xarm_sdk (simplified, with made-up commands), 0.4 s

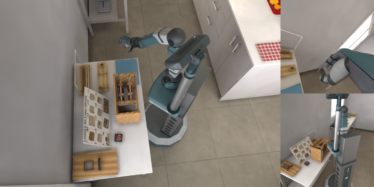R 514 -52 1132, 30 1 -95, 93 -23 29, 26, tips 15 26 124, 21 67 125, 4 67 125. Base. Camera -113 692 2426, 21 -34 -92, -84 -55 1
arm.set_servo_cartesian([514.3, -52.4, 1131.9, 163.0, -4.7, 77.7])
arm.set_gripper_position(232)
arm.move_thumb(14.8, 26.1, 124.3)
arm.move_index(21.2, 67.3, 125.0)
arm.move_middle(4.0, 67.3, 125.3)
base.move(0.0, 0.0, 0.0)

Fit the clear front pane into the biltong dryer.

arm.set_servo_cartesian([552.9, -4.4, 1121.6, 164.9, -0.9, 86.7])
arm.set_gripper_position(237)
arm.move_thumb(14.7, 26.0, 124.3)
arm.move_middle(4.0, 67.9, 125.3)
